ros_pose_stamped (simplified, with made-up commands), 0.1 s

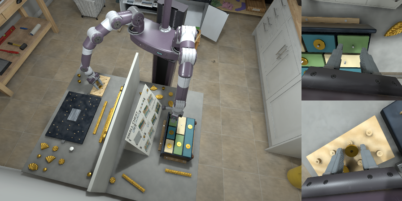R 463 -325 29, -3 35 -94, 100 -4 -4, 43. L 458 373 151, 0 0 -100, -99 -15 0, 44. Base. Camera 971 444 1255, -44 -22 -87, -50 86 3
right_pose: {position: {x: 0.4632, y: -0.3245, z: 0.0290}, orientation: {x: -0.713, y: -0.678, z: -0.114, w: 0.139}}
right_gripper: {position: 0.0426}
left_pose: {position: {x: 0.4576, y: 0.3731, z: 0.1509}, orientation: {x: 0.759, y: -0.651, z: -0.001, w: 0.002}}
left_gripper: {position: 0.0441}
base: {forward: 0.0000, left: 0.0000, turn_left: 0.000}

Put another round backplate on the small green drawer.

right_pose: {position: {x: 0.4632, y: -0.3236, z: 0.0281}, orientation: {x: -0.713, y: -0.678, z: -0.114, w: 0.140}}
right_gripper: {position: 0.0266}
left_pose: {position: {x: 0.4578, y: 0.3732, z: 0.1511}, orientation: {x: 0.759, y: -0.651, z: -0.001, w: 0.002}}
left_gripper: {position: 0.0411}
base: {forward: 0.0000, left: -0.0002, turn_left: 0.000}
